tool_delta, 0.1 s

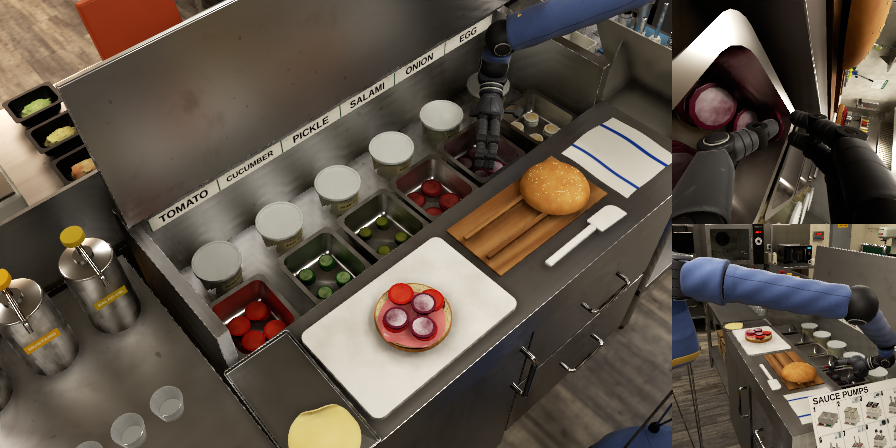R 288 1295 1252, -16 49 -86, -9 -87 -48, 12, tips 0 -19 176, 15 17 178, -15 16 178. Base. Camera 1369, -5 77 64, 100 7 0

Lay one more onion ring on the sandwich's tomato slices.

R500497503505500500499t500500500i500500500m500500500 B500500500
